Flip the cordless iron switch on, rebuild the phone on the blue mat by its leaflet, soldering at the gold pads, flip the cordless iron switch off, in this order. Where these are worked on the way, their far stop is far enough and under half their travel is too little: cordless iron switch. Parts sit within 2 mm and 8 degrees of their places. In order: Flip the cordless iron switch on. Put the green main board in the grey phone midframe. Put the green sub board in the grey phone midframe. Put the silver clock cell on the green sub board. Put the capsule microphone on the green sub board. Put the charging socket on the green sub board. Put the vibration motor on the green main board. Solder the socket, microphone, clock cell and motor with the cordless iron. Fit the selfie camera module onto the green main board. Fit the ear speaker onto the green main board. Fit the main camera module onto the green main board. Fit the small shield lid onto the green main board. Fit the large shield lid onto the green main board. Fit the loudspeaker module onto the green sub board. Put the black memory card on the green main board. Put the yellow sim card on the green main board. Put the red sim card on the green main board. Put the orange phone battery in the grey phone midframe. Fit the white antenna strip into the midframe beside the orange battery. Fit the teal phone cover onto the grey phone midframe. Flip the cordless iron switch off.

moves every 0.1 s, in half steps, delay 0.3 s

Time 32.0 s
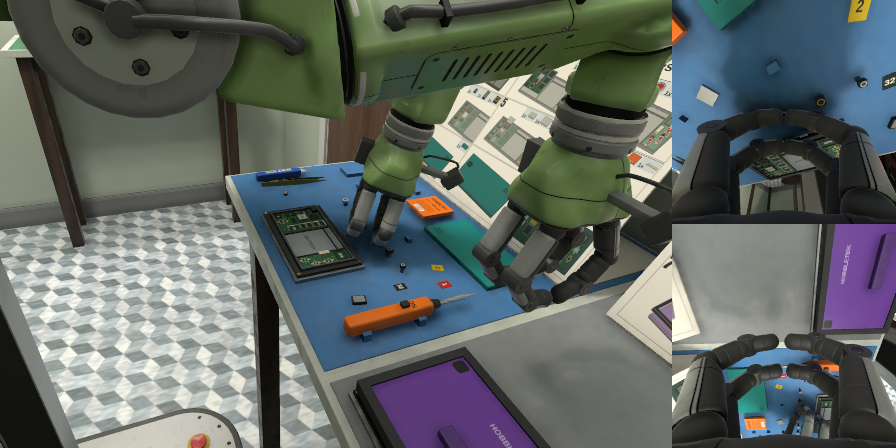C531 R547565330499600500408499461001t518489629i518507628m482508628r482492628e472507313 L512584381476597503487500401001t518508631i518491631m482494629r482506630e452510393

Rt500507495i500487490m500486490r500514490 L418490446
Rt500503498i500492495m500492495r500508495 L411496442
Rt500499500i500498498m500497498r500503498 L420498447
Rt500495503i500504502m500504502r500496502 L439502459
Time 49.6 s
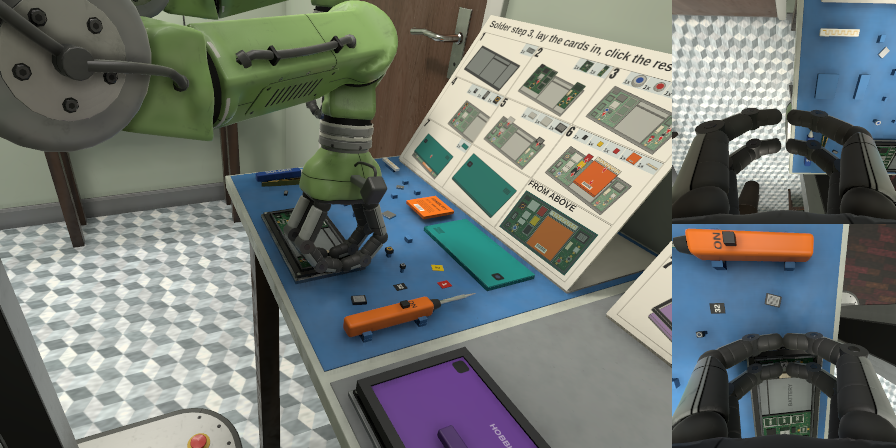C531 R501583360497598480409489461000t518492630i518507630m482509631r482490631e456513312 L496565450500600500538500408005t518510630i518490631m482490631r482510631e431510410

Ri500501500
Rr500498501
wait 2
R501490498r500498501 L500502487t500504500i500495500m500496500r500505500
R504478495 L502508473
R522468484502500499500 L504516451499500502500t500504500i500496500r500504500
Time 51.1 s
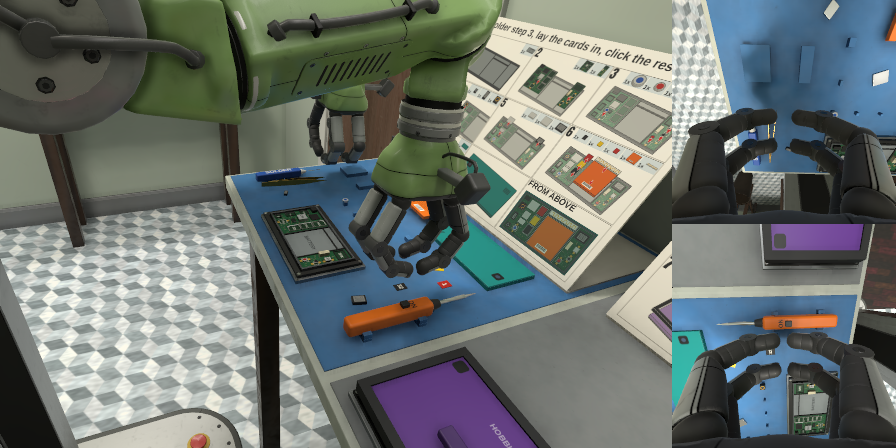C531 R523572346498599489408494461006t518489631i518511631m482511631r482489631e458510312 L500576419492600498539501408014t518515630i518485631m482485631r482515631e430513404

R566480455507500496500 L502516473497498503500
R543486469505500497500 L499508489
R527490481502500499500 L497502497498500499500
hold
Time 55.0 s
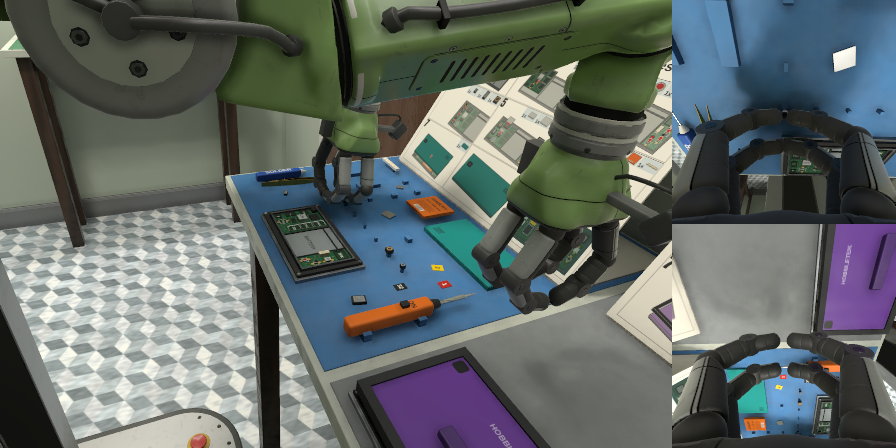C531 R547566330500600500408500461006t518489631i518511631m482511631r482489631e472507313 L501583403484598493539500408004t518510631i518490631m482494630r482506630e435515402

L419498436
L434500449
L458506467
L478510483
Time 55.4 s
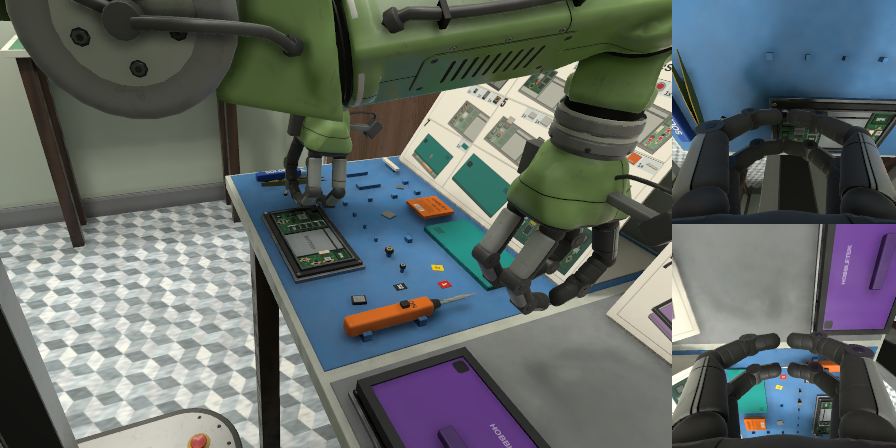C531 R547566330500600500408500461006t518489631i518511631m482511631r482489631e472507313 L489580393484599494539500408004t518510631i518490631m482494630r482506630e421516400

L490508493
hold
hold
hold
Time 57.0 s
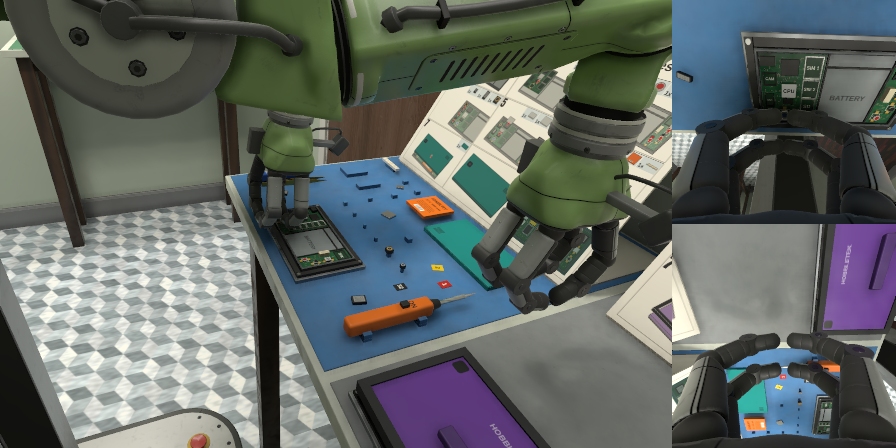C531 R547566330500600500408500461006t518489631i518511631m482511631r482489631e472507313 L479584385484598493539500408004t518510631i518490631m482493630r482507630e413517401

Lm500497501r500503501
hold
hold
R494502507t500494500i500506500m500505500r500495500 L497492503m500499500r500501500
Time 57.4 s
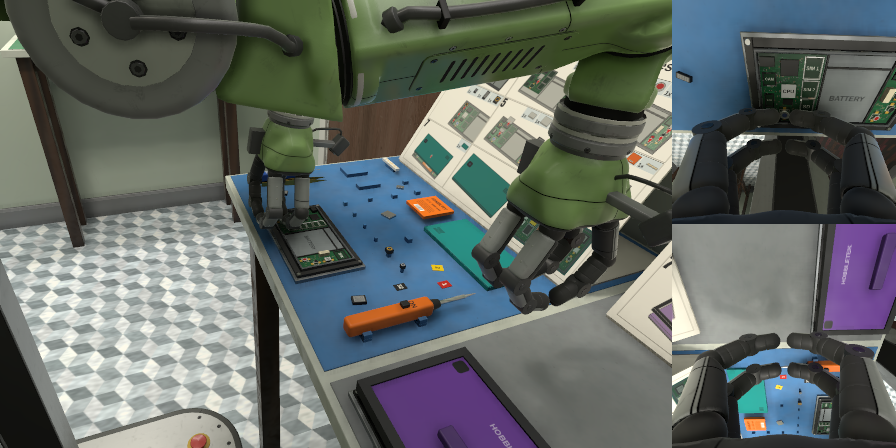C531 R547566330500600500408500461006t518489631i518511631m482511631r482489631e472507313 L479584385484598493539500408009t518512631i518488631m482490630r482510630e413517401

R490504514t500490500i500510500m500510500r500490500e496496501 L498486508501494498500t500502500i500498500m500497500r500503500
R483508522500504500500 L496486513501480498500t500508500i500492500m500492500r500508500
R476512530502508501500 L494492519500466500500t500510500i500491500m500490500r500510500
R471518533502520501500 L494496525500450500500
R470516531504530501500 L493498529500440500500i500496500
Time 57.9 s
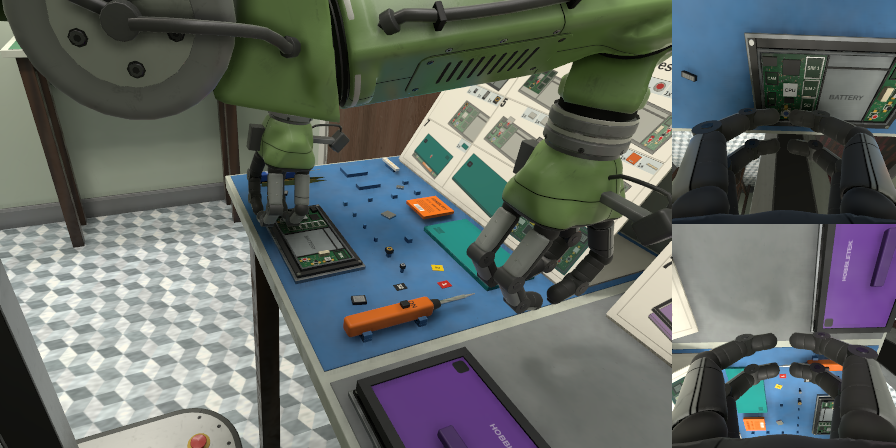C531 R546566331500600500408500461015t518484631i518515631m482515631r482485631e471507314 L479582386484599493540500409009t518512630i518487631m482488631r482512631e412516401

R472514525504536499500 L495498532502436499500
R475512520504536499500 L493498529502436499500
R478512512504536501500 L493498529502434499500
R478510510506536502500 L493500529500434500500
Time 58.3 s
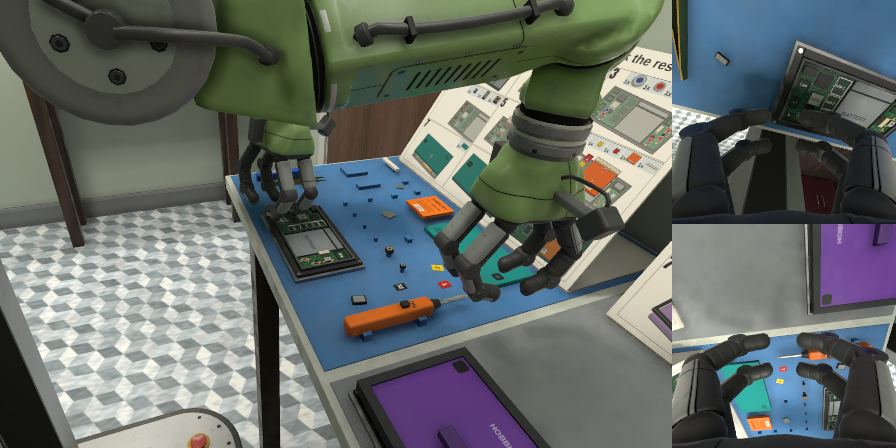C531 R541570338499600501404500474025t518479631i518521631m482521631r482479631e468508314 L478581391488599488569500427027t518522630i518479631m482479631r482522631e409516401

R477510508506536500500 L493500529500434500500
R477508506504536499500 L493500529502436501500
R478508504504536499500 L493498529502436501500
R479508502504536499500 L493498529502434501500
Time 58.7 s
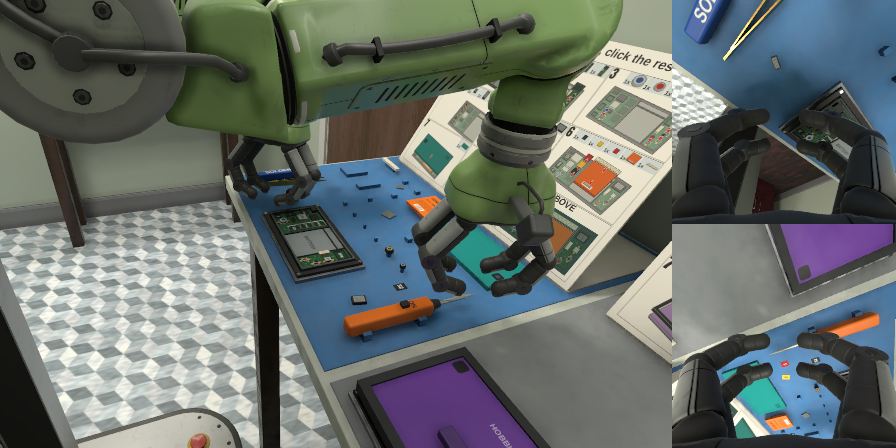C531 R537572341500600504400500497026t518479631i518521631m482521631r482479631e464511313 L477581396494599485592500462029t518522630i518478631m482478631r482522631e404517399

R477508499504536499500 L493498529502434499500
R479506500504536499500 L493500529502434501500
R479506500502536499500 L494500527502436501500
R478508498503534497500 L496500528502436501500
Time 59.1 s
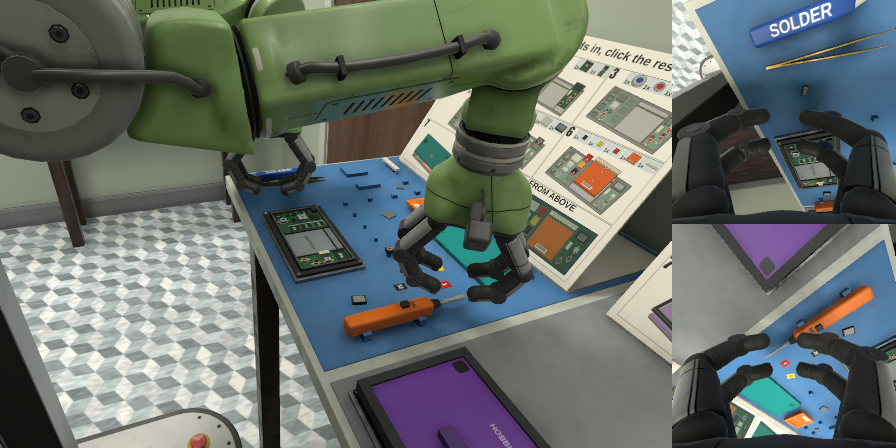C531 R532574342502600507404500527026t518479631i518521631m482521631r482479631e458513311 L477581404502599484599500515029t518522630i518478631m482478631r482522631e400517397

R478506498505534497500 L496498528502434501500
R478506496504536499500 L495498530502434501500
R481506494502536499500 L494500527501434502500
R478508496503536497500 L494500527501434502500
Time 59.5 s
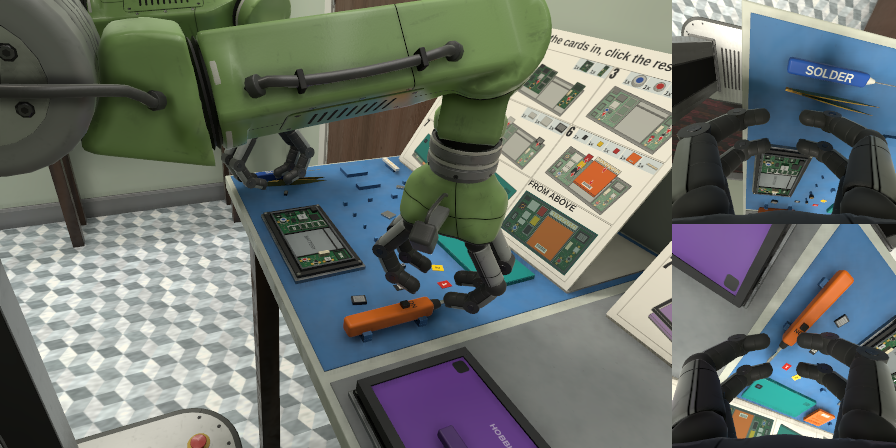C531 R528575342505600508412500548026t518479631i518521631m482521631r482479631e453514309 L476581409508599487584500554029t518522630i518478631m482478631r482522631e397518395

R480504496503536497500 L494500527502436501500
R479506494503536497500 L496500528502436501500
R481504494503536497500 L496498526499434502500
R479506494501534496500 L497500524499436502500
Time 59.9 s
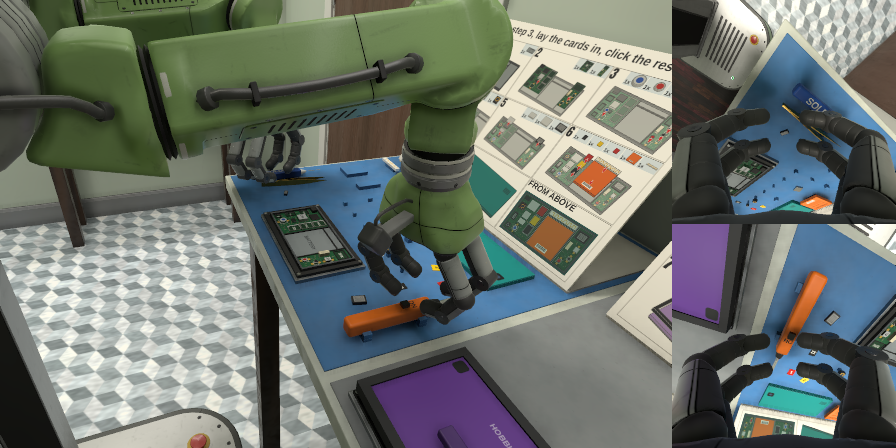C531 R524577342509599509428500569026t518479631i518521631m482521631r482479631e447515306 L475581415512599493549500587029t518522630i518478631m482478631r482522631e395518393

R481504494501530496500 L496500522502444501500
R483506495501522498500 L497500518502456501500
R489508497501512498500 L498504514500474500500
R494512498500504500500 L499508510500488500500
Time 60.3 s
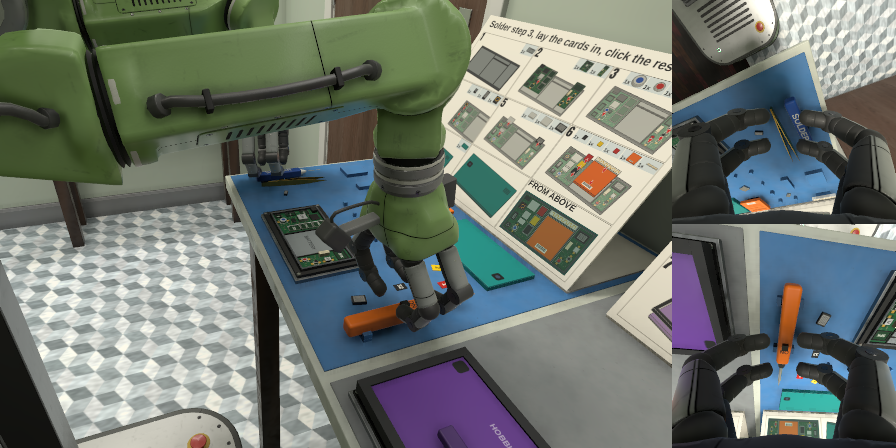C531 R520578340514599508449500586026t518479631i518521631m482521631r482479631e441515303 L474581421513599499503501600029t518522630i518478631m482478631r482522631e395518392

hold
L499502502
L500500500500500500500
L498500499
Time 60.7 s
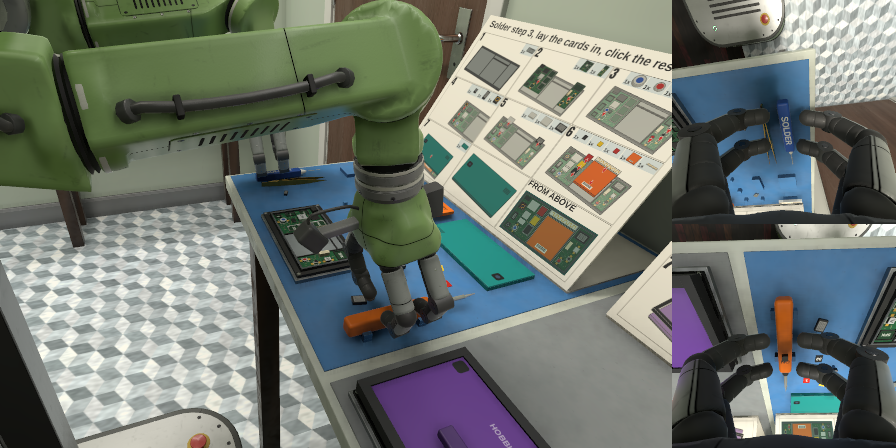C531 R517580340516598507461500592026t518479631i518521631m482521631r482479631e438515302 L474582425512599503476500597029t518522630i518478631m482478631r482522631e396519392

hold
hold
R498506499 L500504500
R498514501 L501510498
R499520502 L499514498
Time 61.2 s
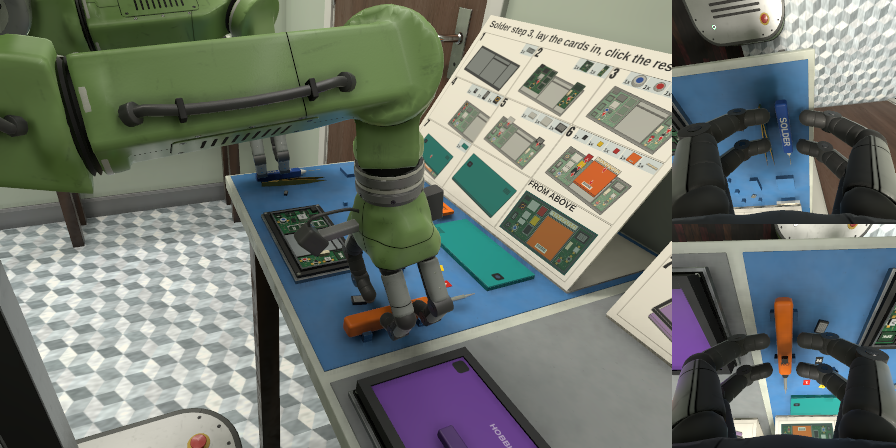C531 R517580340516599507461500592026t518479631i518521631m482521631r482479631e438515302 L474582425512599503475500597029t518522630i518478631m482478631r482522631e396519392

R500520500 L498516499
R501518498 L500514500
R498514499 L500510500
R500508500 L500506500
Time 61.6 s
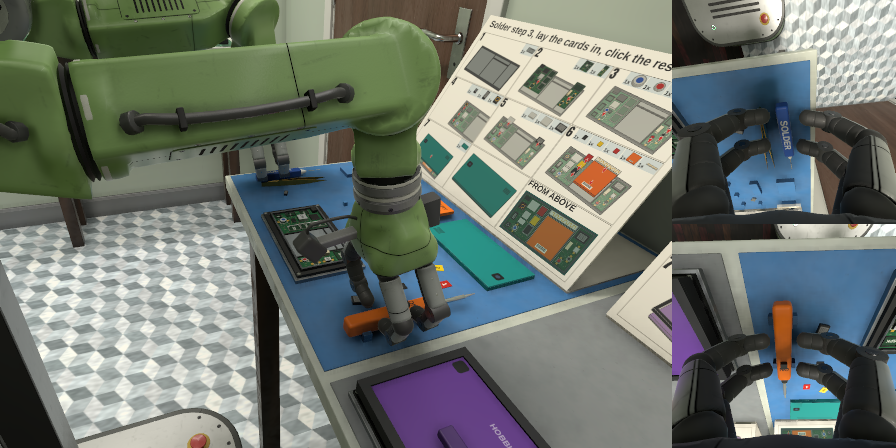C531 R517582340516599507461500592026t518479631i518521631m482521631r482479631e438516302 L474583425512599503475500597029t518522630i518478631m482478631r482522631e396519392

R500502500
hold
Rt500504500i500497500m500497500r500503500 Lt500496500i500501501m500502501r500497500
R500500500t500506500i500495500m500495500r500505500 Lt500494500i500504501m500504501r500495500
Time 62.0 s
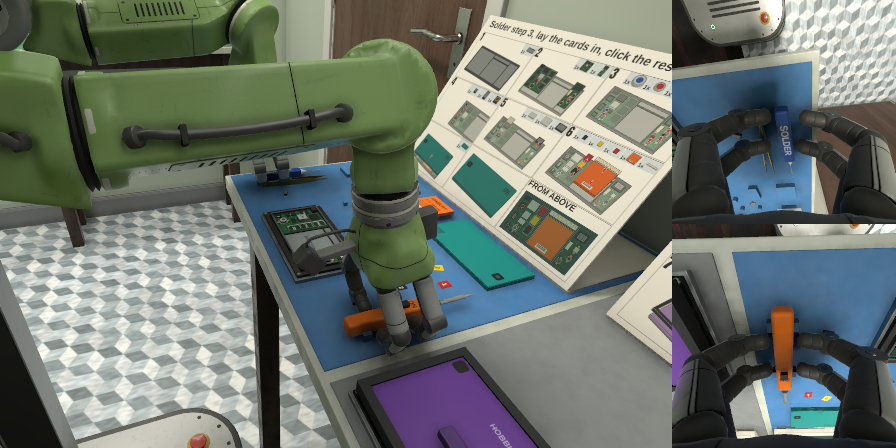C531 R517586340516599507461500592026t518479631i518521631m482521631r482479631e439517302 L474586425512599503476500597028t518522630i518479630m482478630r482522631e396519392

R500502500t500506500i500495500m500495500r500505500 L498506499m500504501r500495500
Ri500495500m500495500r500505500 Lt500497500i500503501m500505500r500495500
Rt500498500i500495500m500495500r500505500 Lt500498500i500503501m500504500r500495500
Ri500499500m500499500r500501500 Lt500498500i500503501m500504501r500495500
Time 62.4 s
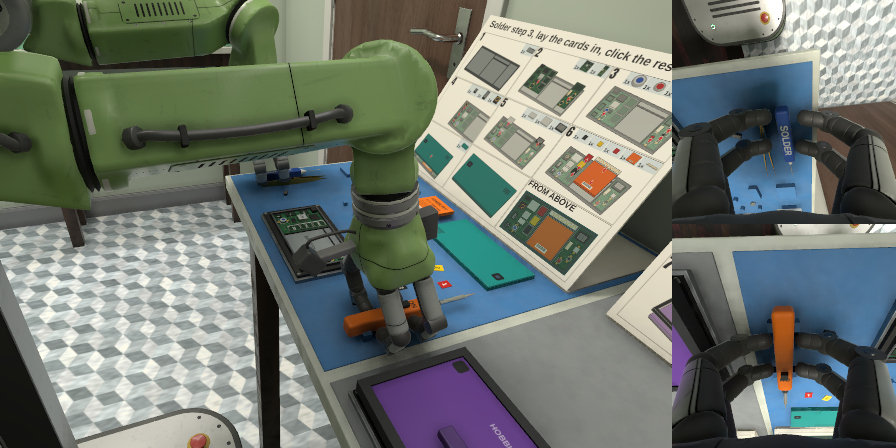C531 R517586340516599507461500592022t518481631i518520631m482520631r482480631e438517302 L474586425512599503476501597025t518520631i518480629m482479630r482521631e396519392

Rt500504496i500491495m500491495r500509494 Lt500497500i500503501m500504501r500495500
Rt500512493i500483489m500483489r500518488 L500504500t500496500i500499501m500498501r500500499
Rt500515490i500477484m500477484r500524483 Lt500499500
Rt500513492i500479486r500523485 L500502500t500496497i500508496m500509496r500490495
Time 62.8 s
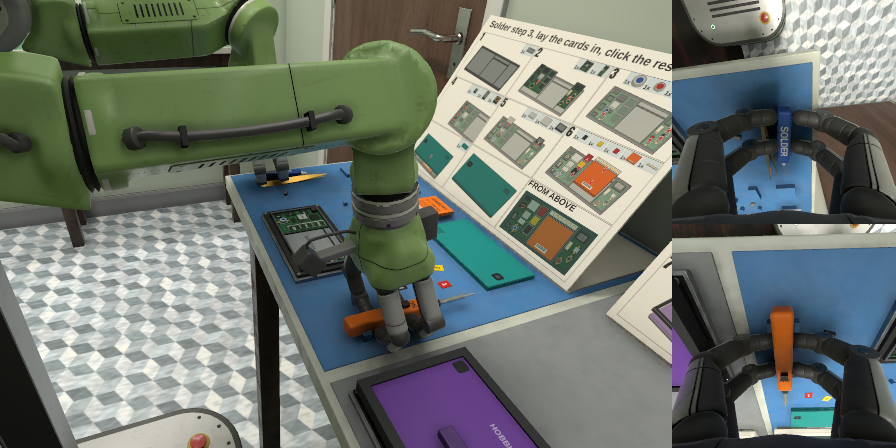C531 R517586340516599507461500592016t518483631i518515631m482515631r482484632e438517302 L474586425513599503475500597014t518515631i518486629m482487629r482515631e396519392

Lt500491493i500518489m500519489r500482490
Lt500486490i500524484m500524484r500477485
Lt500487491i500522485m500522485
Li500521486
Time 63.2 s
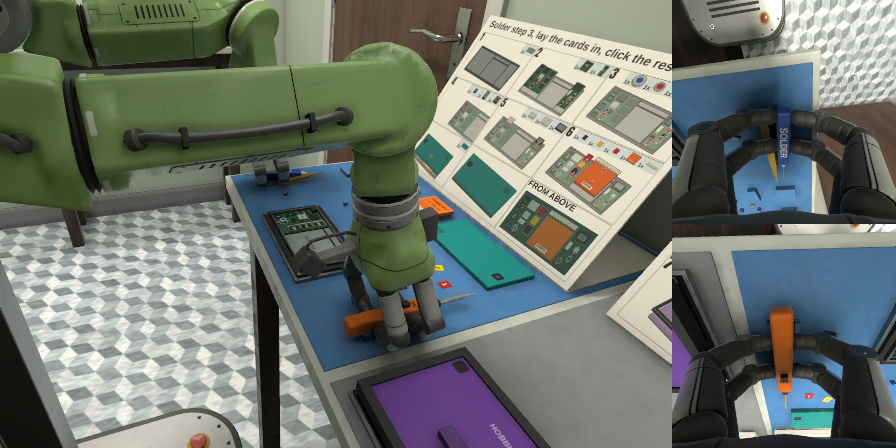C531 R517586340516599507461500592011t518486629i518513629m482514630r482485630e438517302 L474587425512599503475500597012t518513630i518486630m482486630r482513630e396519392

Lr500478486
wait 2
R500490500 L500488500
R498478499 L501476496500502500500
R496464501496492499500 L510464482503512497500
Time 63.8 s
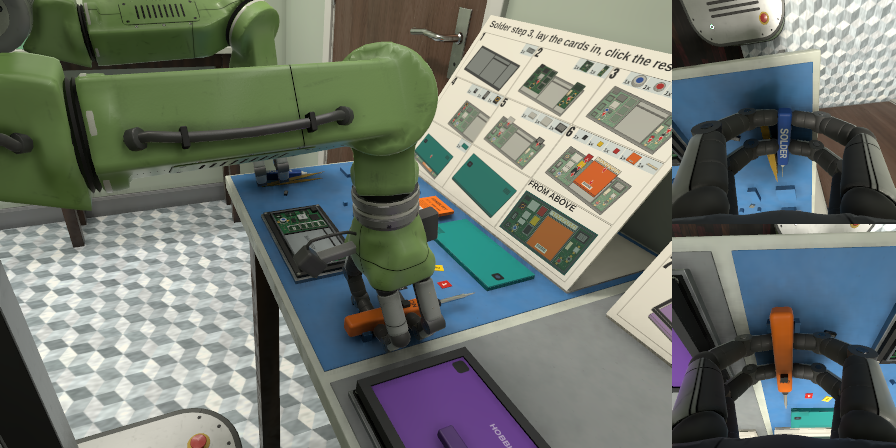C531 R517586340516599507461500592011t518486629i518513629m482514630r482485630e438517302 L474587425512599503475500597009t518513630i518488629m482488630r482513629e396519392

R493458502492484498500 L520460468508524494500
R493460502484468497500 L528466456514542489500
R491470502477456499500 L533474452519556487500
R493476504475452501500 L531482451521564485500
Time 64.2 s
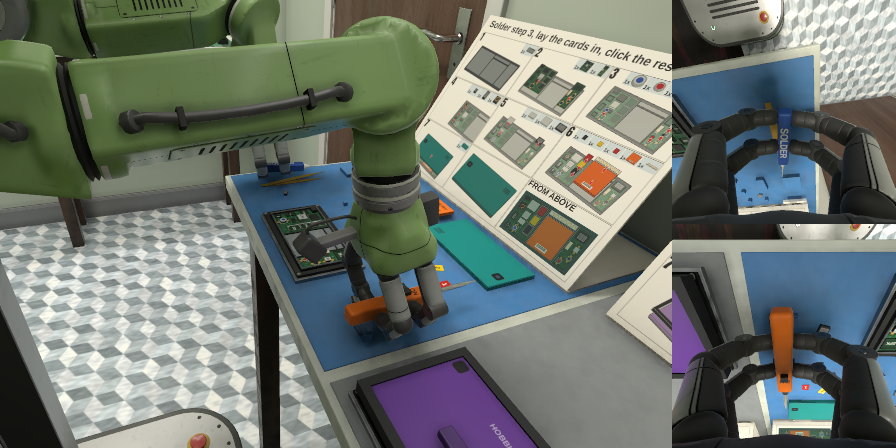C531 R517581340516599505457502590011t518486629i518513629m482514630r482485630e438516302 L475581423514599504481499598009t518513630i518488629m482487630r482513629e395519392

R493480504474452503500 L528488454525566485500
R493482502474450503500 L528490456527564485500
R493484502474450505500 L527490458529562488500
R491486502473452507500 L527490458533562489500
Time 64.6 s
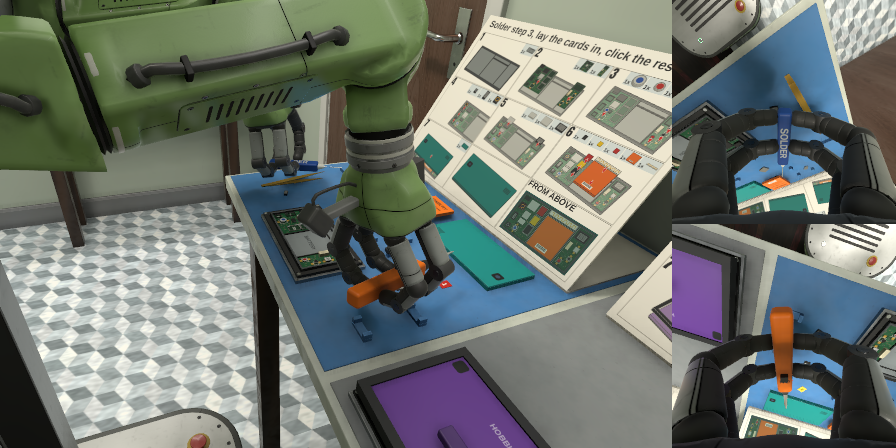C531 R515575340517598495432515572011t518486629i518513629m482514630r482485630e440514301 L482576413526596510521484597009t518513630i518488629m482487630r482513629e391518397

R493486504474452509500 L527492460534562489500
R493486504474452509500 L525494459536560490500i500522485r500478487
R495484503474452511500 L524494461538558491500
R493486502473452513500 L524492461542556492500
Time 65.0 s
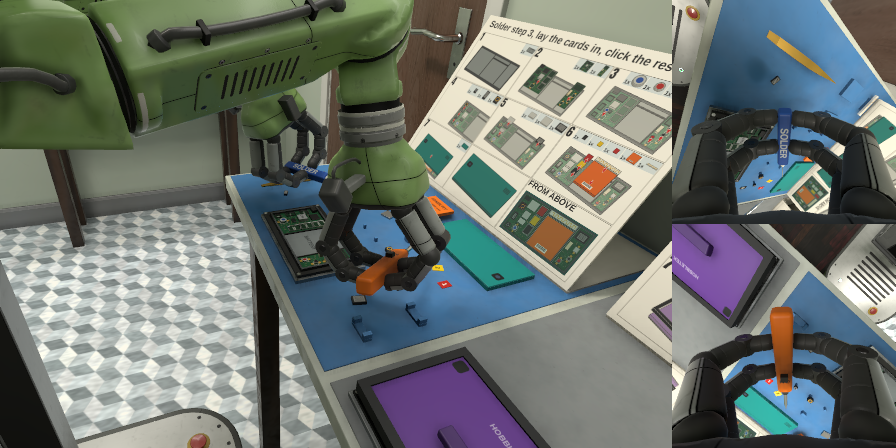C531 R514572340517597482411523539011t518486629i518513629m482514630r482485630e444512301 L489574405540590517558461571009t518513630i518488629m482487630r482513629e388517403

R495486503473452513500 L524494463543554494500
R493488502475454515500 L524494463545554495500
R493488502474456517500 L521496465545550495500
R495490503476462516500 L517496470540542497500
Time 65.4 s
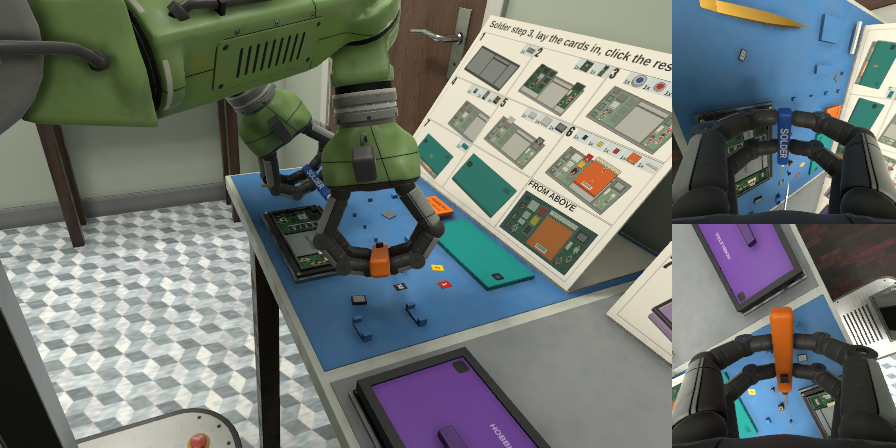C531 R512569340518594470402519501011t518486629i518513629m482514630r482485630e448510303 L494572397553581523577442527009t518513630i518488629m482487630r482512630e389517410

R496492501481470513500 L513496477534532498500
R496494501489480509500 L511496483523522499500
R496496501494488507500 L508498486513514500500
R498498499497494503500 L505498491506506500500
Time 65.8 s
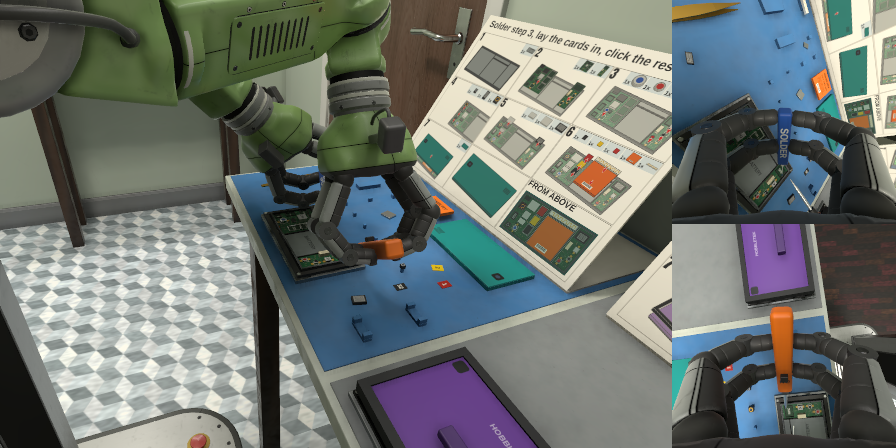C531 R512566341518589459405505469011t518486629i518513629m482514630r482485630e451506306 L499571390563572528577439482009t518513630i518488629m482487630r482512630e394518414

hold
hold
hold
R475506499501512498500e497488495 L483504493498500499500e500502500
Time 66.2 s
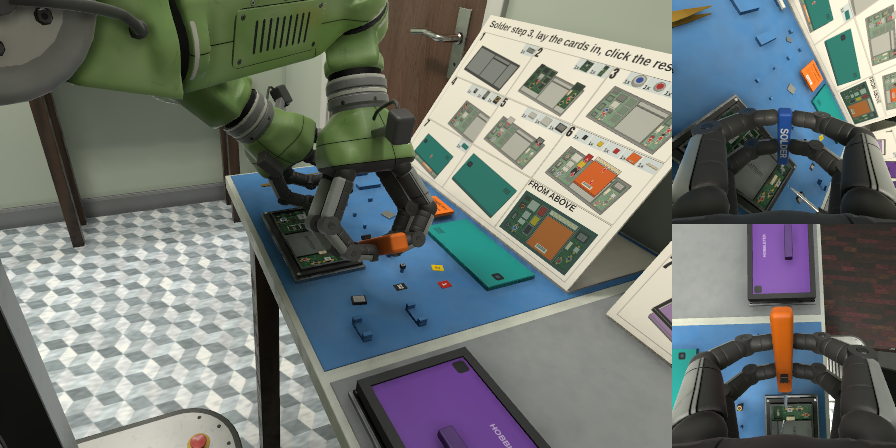C531 R511566341518588457408500461011t518486629i518513629m482514630r482485630e452505308 L501571388566569529575441469009t518513630i518488629m482487630r482512630e397519414

R457512498501522498500 L473506486
R465514498499516498500 L479506487498500499500
R485512500500506500500 L492504493
R499506502 L499504498i499522484m499523484
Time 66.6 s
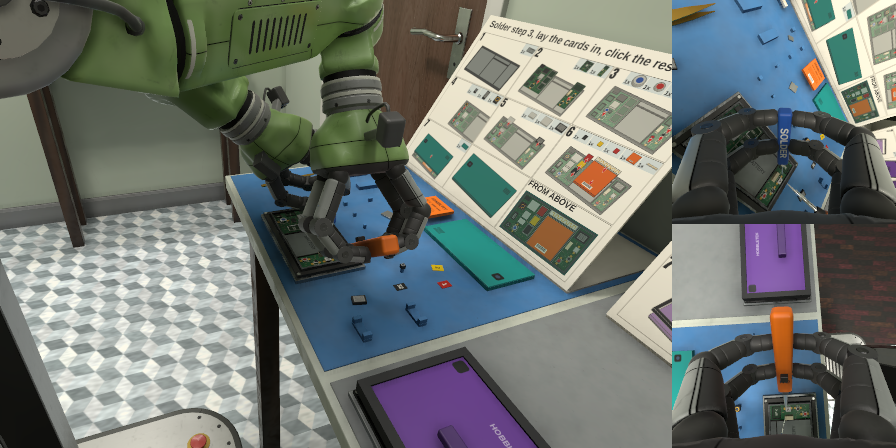C531 R508567340516588456406500467011t518486629i518513629m482514630r482485630e452504307 L499571387566569528575441470009t518513630i518488629m482487630r482512630e397519414

R504502501 L503502497
R504502501 L504504495
L504506495
R500502500 L501506496
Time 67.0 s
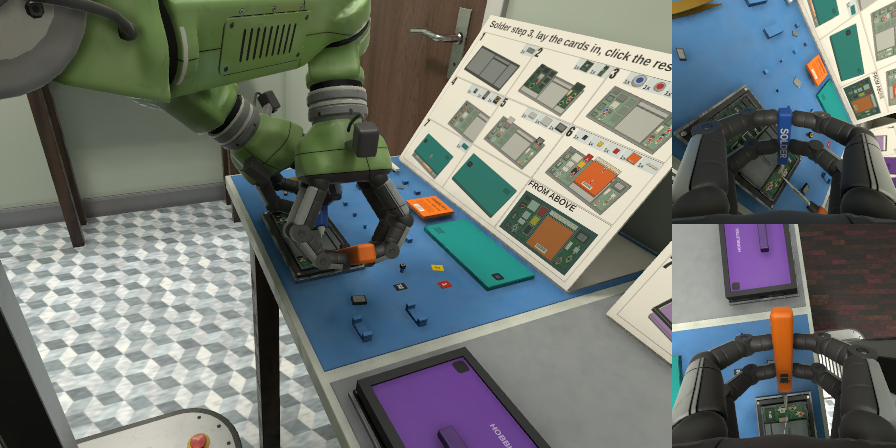C531 R505569341514588455404501471011t518486629i518513629m482514630r482485630e452504307 L497572385566569528575441470009t518513630i518488629m482488630r482513630e397519416

L499506498
L497504497
hold
hold
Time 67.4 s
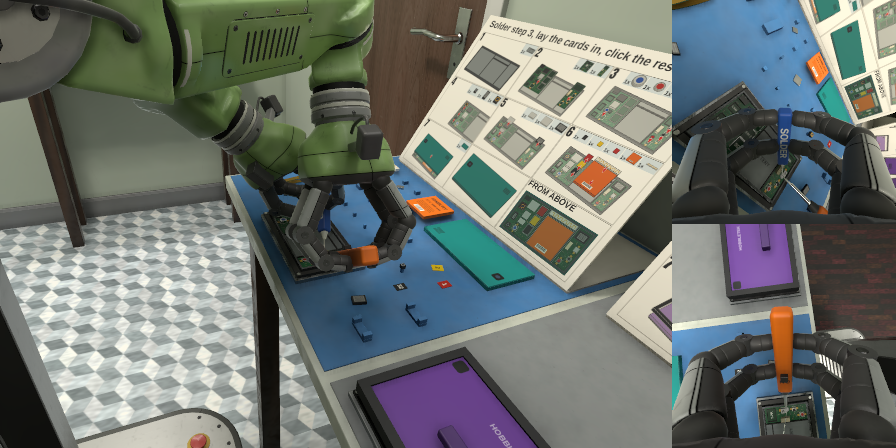C531 R506569341514588455404501471011t518486629i518513629m482514630r482485630e452505307 L498573385566569528575441470009t518513630i518488629m482488630r482513630e398520415

hold
Lt501487492i499522484m499523484r499478488
hold
hold
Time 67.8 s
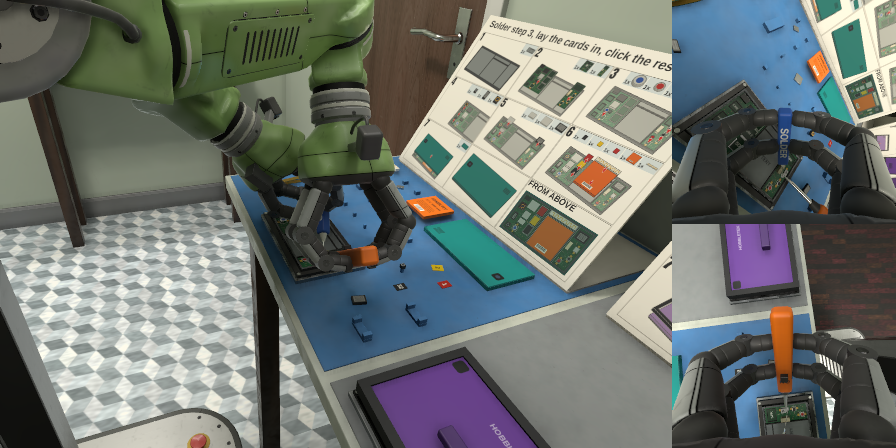C531 R506569341514588455404501471011t518486629i518513629m482514630r482485630e452505307 L498574384566569528575440471009t518513630i518488629m482488630r482513630e398520415

hold
L500500500
R498498499
R499492498 L499492504
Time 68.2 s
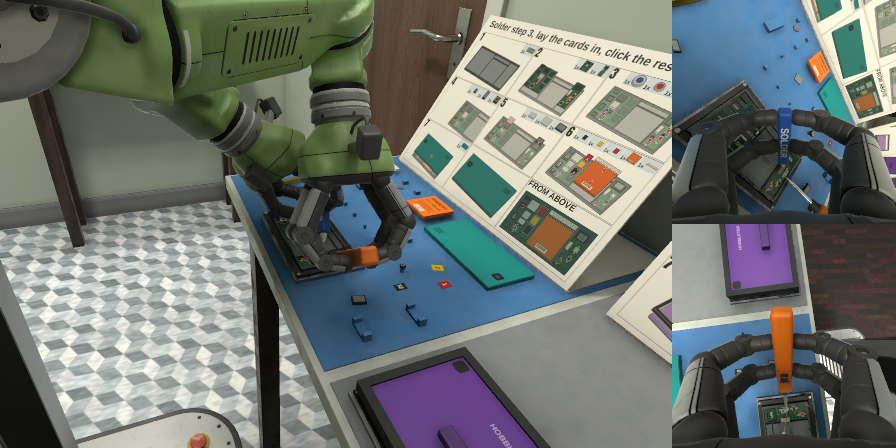C531 R506569341514588455404501471011t518486629i518513629m482514630r482485630e452505307 L498574384566570528575441470009t519513630i518488629m482488630r482513630e398520415

R502486499498496499500 L500486508
R526488510498478499500 L511488514
R546496520500460500500 L521492515
R537504517500468500500 L519496508
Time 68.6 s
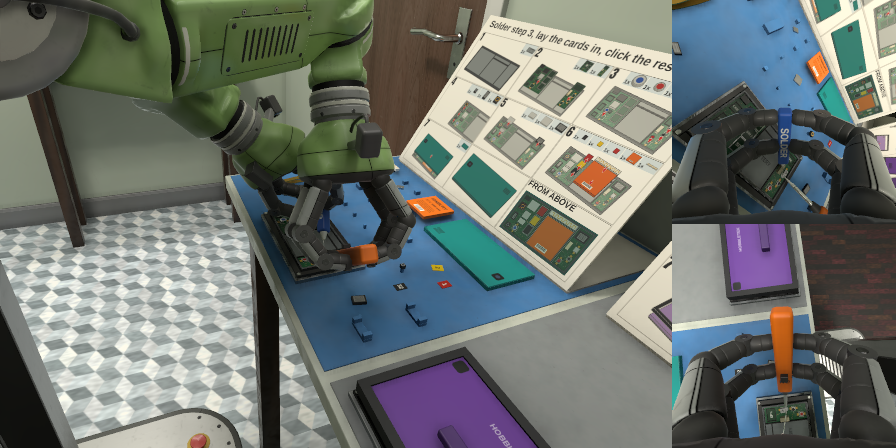C531 R506568340514588455404501471011t518486629i518513629m482514630r482485630e452505307 L498573385566570528575441470009t519512630i518488629m482488630r482513630e397519415

R514508508 L506500500
R498506501 L499502498
R492504498 L495502494
R493502496 L496504493
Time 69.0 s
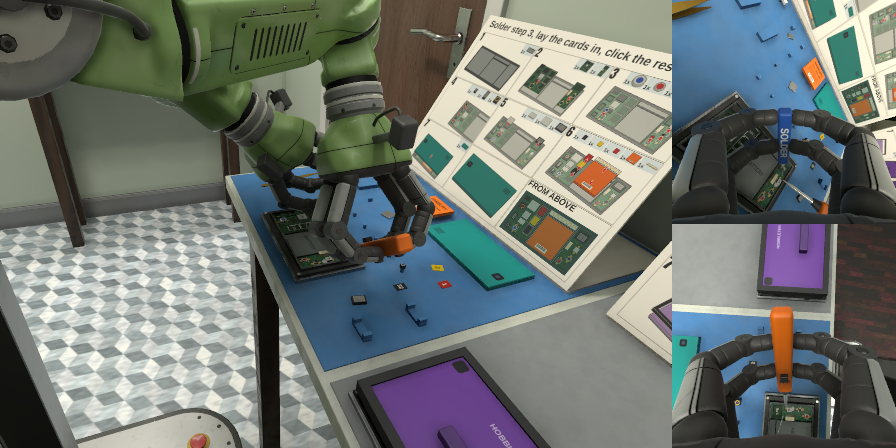C531 R512568343522588458412500453011t518486629i518513629m482514630r482485630e453505308 L501572387566570528575441470009t519512630i518488629m482488630r482513630e397520414

R497502497502500499500 L496506493
L497508495
R500500500500500500500 L499508498
hold
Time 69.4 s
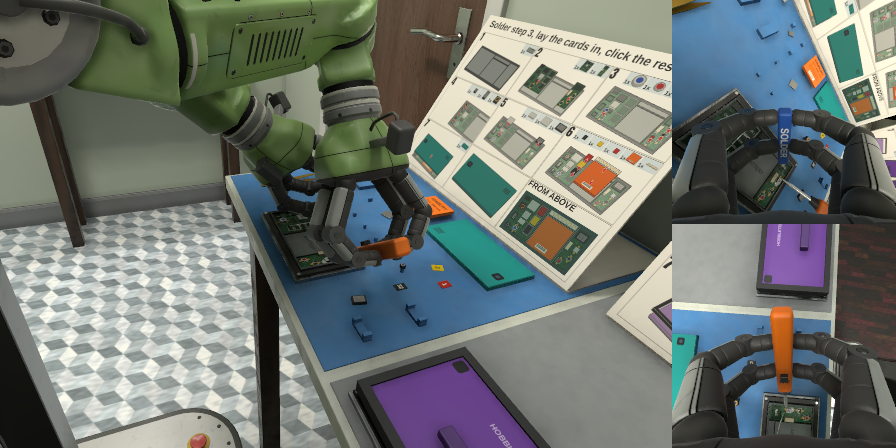C531 R512569343523588458412501452011t518486629i518513629m482514630r482485630e453505308 L501573386566569528575441470009t519512630i518488629m482488630r482513630e398520414

hold
hold
hold
hold
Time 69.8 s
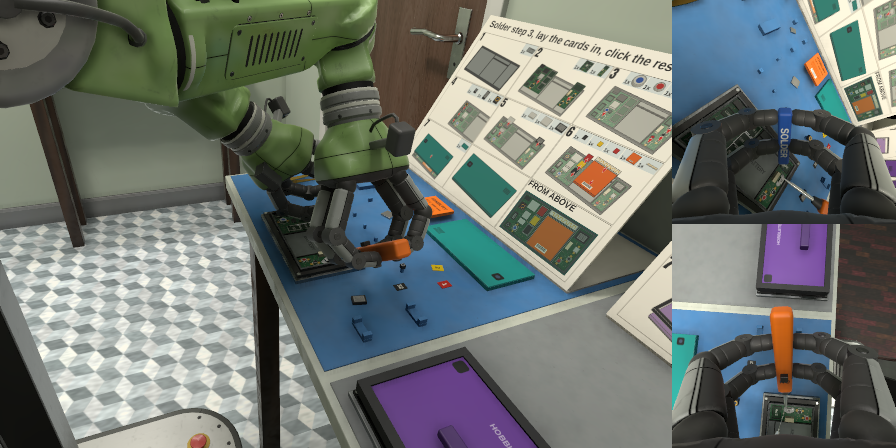C531 R512569343523588459412501452011t518486629i518513629m482514630r482485630e452505307 L501574385566569528575441470009t519512630i518488629m482488630r482513630e398520414

hold
hold
hold
hold
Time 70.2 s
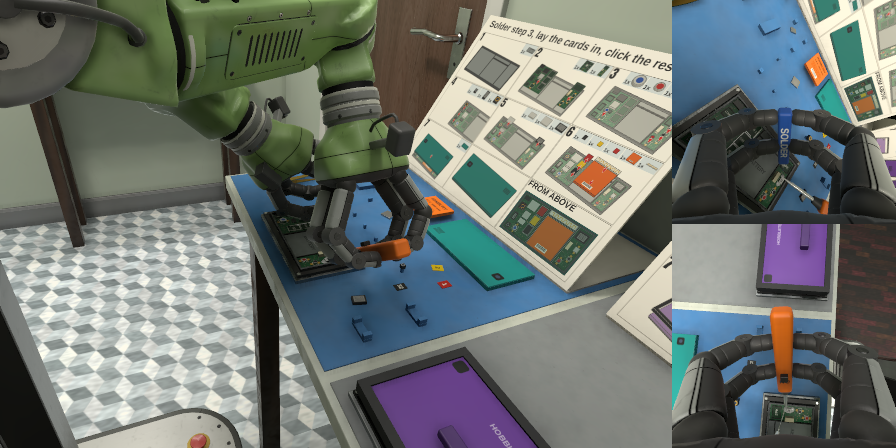C531 R512569343523588459412501452011t518486629i518513629m482514630r482485630e452505307 L501574385566570528575441471009t519512630i518488629m482488630r482513630e398520414

hold
R501492498 L499492504
R499486496500502500500 L498486508
R482482484500512500500 L486484504
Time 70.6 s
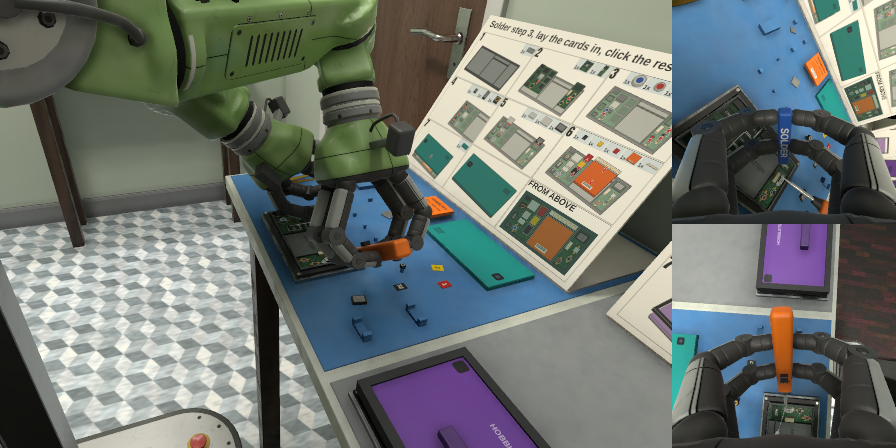C531 R512569343523588459412501452011t518486629i518513629m482514630r482485630e452505308 L501574385566570528575441471009t519512630i518488629m482488630r482513630e398520414

R463484470498520499500 L473486500
R470488476498516499500 L478490498
Rt500512494i500480488m500477484
R498498499
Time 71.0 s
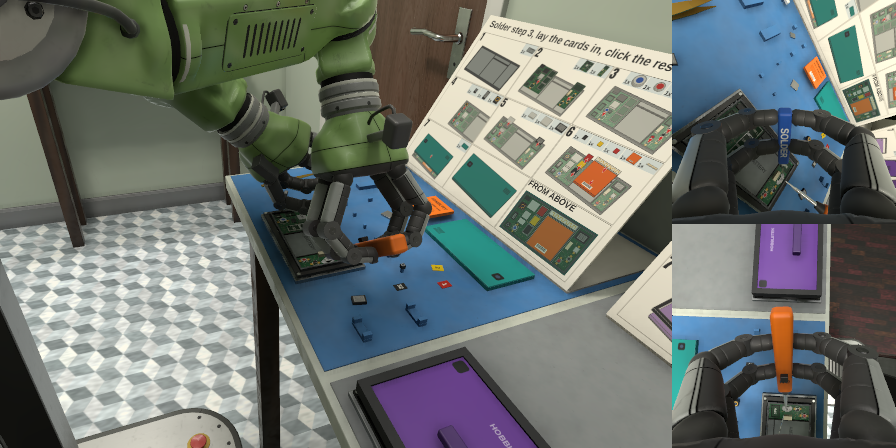C531 R510567341521588458410501457011t518486629i518513629m482514630r482485630e452504307 L499572387566570528575441470009t519512630i518488629m482488630r482513631e397519415

L500500500
hold
Lt500488492m500523482
R497504503 L499500496
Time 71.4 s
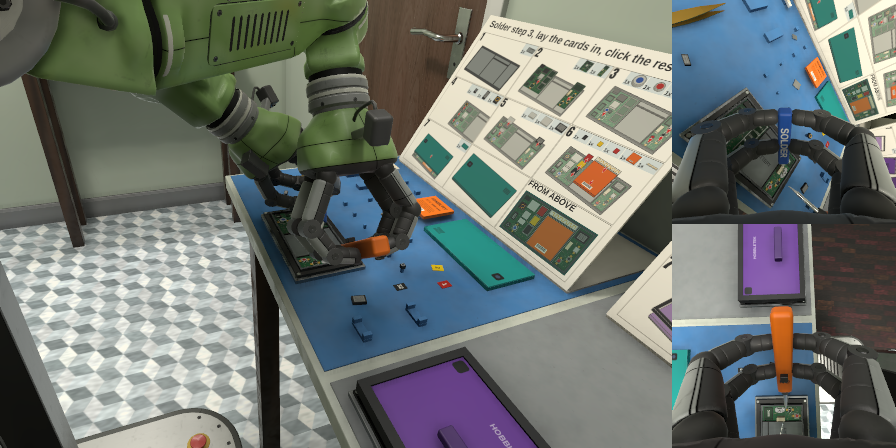C531 R507566339519588456408501462011t518486629i518513629m482514630r482485630e450503304 L497571386566569528575441470009t519512630i518488629m482488630r482513631e395519416

R493510508 L498504491500502500500
R493514510 L498506491
R494514507 L499506496
R495510503 L499504498
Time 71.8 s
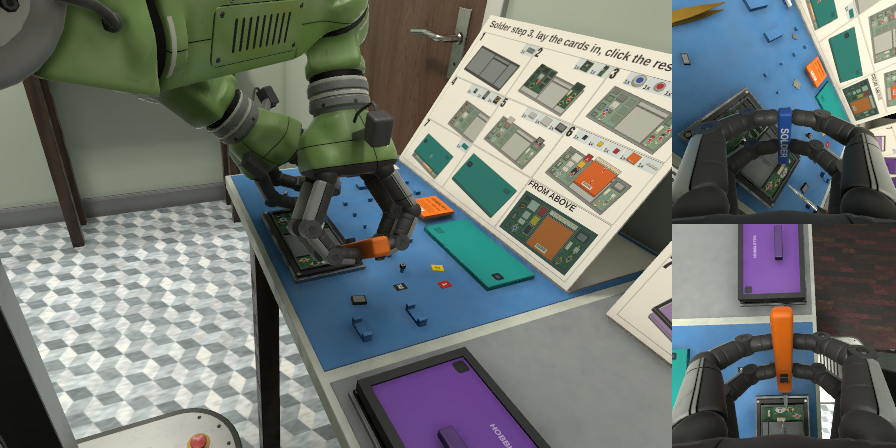C531 R507566340519588456408501462011t518486629i518513629m482514630r482485630e450504305 L497571386566569528575441470009t519513630i518488629m482488630r482513631e396519416

R496504499 L497504497
R497502497 L495504494
R497502497 L496504493
L498506493
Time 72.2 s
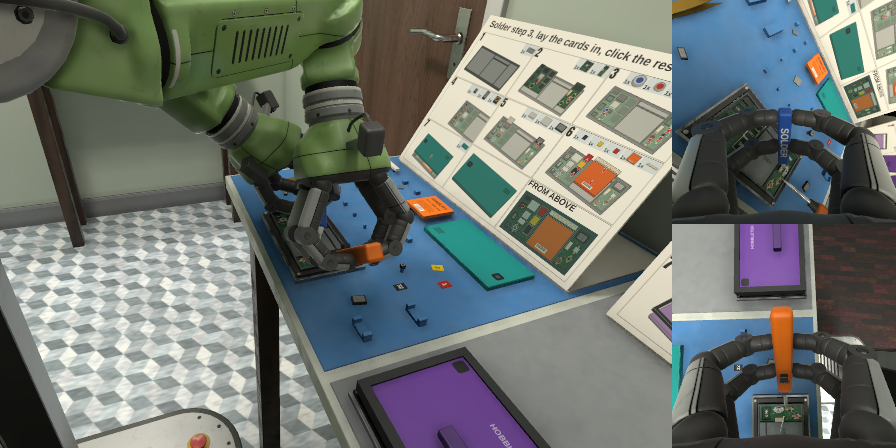C531 R506569341519588456408501461011t518486629i518513629m482514630r482485630e451505305 L497572385566569527575441470009t519513630i518488629m482488630r482513631e396519416

L499508496
L499506498
hold
hold
